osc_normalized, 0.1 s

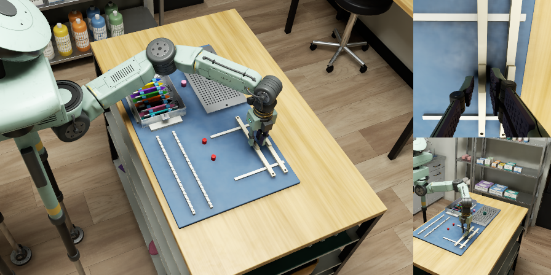R 801 -220 59, 0 0 -100, 100 0 0, 25. Base. Camera 186 -983 1289, 30 54 -79, 91 -41 6

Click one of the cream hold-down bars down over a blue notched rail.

[-0.001, 0.000, -0.020, 0.000, 0.000, 0.000, 1.00, 0.000, 0.000, 0.000]
